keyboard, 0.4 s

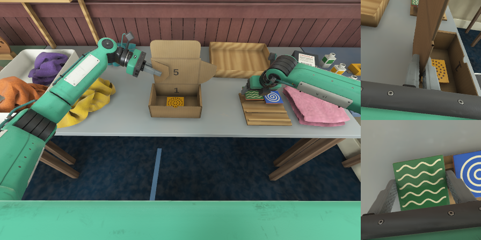R 331 526 538, -1 90 43, 100 1 -1, 79. L -91 438 566, 91 40 -11, -11 -1 -99, 6. Base. Head 0 54. Camera 1342, 0 81 59, 100 0 0

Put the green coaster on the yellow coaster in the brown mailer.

R> a71 r47 s15 x8 L> x6
